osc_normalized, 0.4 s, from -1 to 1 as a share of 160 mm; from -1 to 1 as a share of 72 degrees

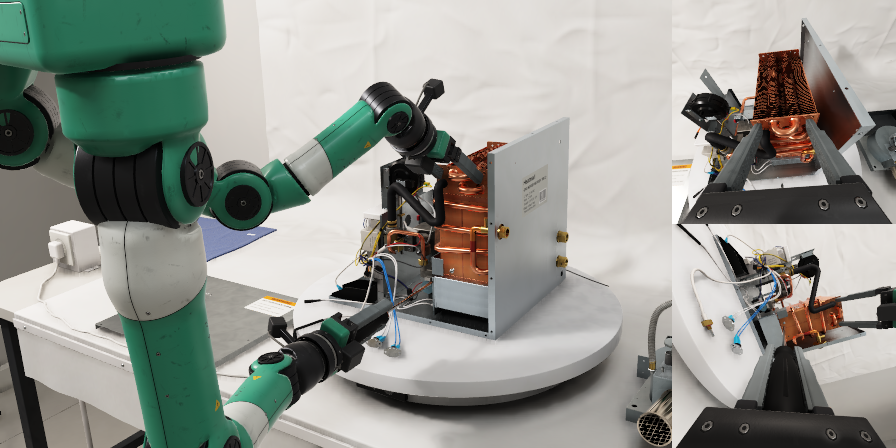R 434 9 179, 97 25 0, 10 -37 92, 27. L 638 44 357, 79 21 -58, 26 -97 0, 64. Base. Camera -274 -864 689, 56 77 -30, 80 -60 -6

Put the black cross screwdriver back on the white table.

[0.000, 0.000, -0.001, 0.621, 0.164, 0.000, 0.99, -0.062, -0.019, 0.046, 0.000, 0.000, 0.000, -0.59, 0.000, 0.000, 0.000]
